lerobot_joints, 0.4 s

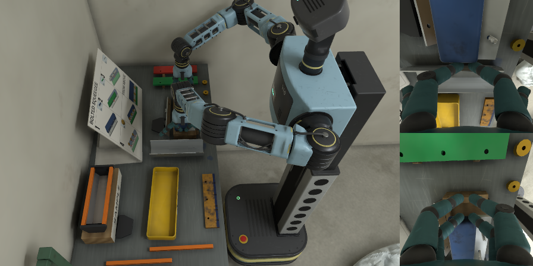R joints 66 73 -85 103 -101 75 32, 437 -366 77, 0 -1 -100, -100 1 0, 7, tips 19 -11 131, 19 12 131, -19 11 131, -19 -12 131. L joints 92 -14 -118 63 -76 70 -106, 438 -97 79, 0 10 -100, -100 0 0, 6, tips 19 10 131, 19 -12 130, -19 -92 115, -19 92 115. Torso joints 788. Base. Camera 412 704 1125, -3 -61 -80, -100 4 1
{"right_j1.pos": 66.1, "right_j2.pos": 72.8, "right_j3.pos": -84.5, "right_j4.pos": 102.9, "right_j5.pos": -101.5, "right_j6.pos": 74.8, "right_j7.pos": 31.6, "right_grip.pos": 6, "right_thumb_x.pos": 18.8, "right_thumb_y.pos": -11.4, "right_thumb_z.pos": 131.3, "right_index_x.pos": 18.6, "right_index_y.pos": 11.6, "right_index_z.pos": 131.0, "right_middle_x.pos": -18.6, "right_middle_y.pos": 11.2, "right_middle_z.pos": 131.0, "right_ring_x.pos": -18.6, "right_ring_y.pos": -11.9, "right_ring_z.pos": 131.3, "left_j1.pos": 91.6, "left_j2.pos": -14.4, "left_j3.pos": -118.5, "left_j4.pos": 62.9, "left_j5.pos": -76.0, "left_j6.pos": 70.5, "left_j7.pos": -106.0, "left_grip.pos": 5, "left_thumb_x.pos": 18.7, "left_thumb_y.pos": 10.1, "left_thumb_z.pos": 130.8, "left_index_x.pos": 18.6, "left_index_y.pos": -11.7, "left_index_z.pos": 129.8, "left_middle_x.pos": -18.6, "left_middle_y.pos": -91.9, "left_middle_z.pos": 115.1, "left_ring_x.pos": -18.6, "left_ring_y.pos": 92.0, "left_ring_z.pos": 115.4, "t1.pos": 787.6, "forward.pos": 0.0, "left.pos": 0.0, "turn_left.pos": 0.0}

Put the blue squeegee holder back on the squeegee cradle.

{"right_j1.pos": 65.0, "right_j2.pos": 73.4, "right_j3.pos": -84.8, "right_j4.pos": 101.1, "right_j5.pos": -101.2, "right_j6.pos": 72.8, "right_j7.pos": 29.2, "right_grip.pos": 6, "right_thumb_x.pos": 18.9, "right_thumb_y.pos": -11.6, "right_thumb_z.pos": 131.3, "right_index_x.pos": 18.6, "right_index_y.pos": 11.9, "right_index_z.pos": 131.1, "right_middle_x.pos": -18.6, "right_middle_y.pos": 11.5, "right_middle_z.pos": 130.5, "right_ring_x.pos": -18.6, "right_ring_y.pos": -9.9, "right_ring_z.pos": 130.3, "left_j1.pos": 87.4, "left_j2.pos": -18.4, "left_j3.pos": -116.7, "left_j4.pos": 55.9, "left_j5.pos": -78.7, "left_j6.pos": 71.7, "left_j7.pos": -107.3, "left_grip.pos": 5, "left_thumb_x.pos": 18.5, "left_thumb_y.pos": 13.6, "left_thumb_z.pos": 131.9, "left_index_x.pos": 18.6, "left_index_y.pos": -7.5, "left_index_z.pos": 133.1, "left_middle_x.pos": -18.6, "left_middle_y.pos": -91.6, "left_middle_z.pos": 115.5, "left_ring_x.pos": -18.6, "left_ring_y.pos": 92.1, "left_ring_z.pos": 115.6, "t1.pos": 787.5, "forward.pos": 0.0, "left.pos": -0.1, "turn_left.pos": 0.0}
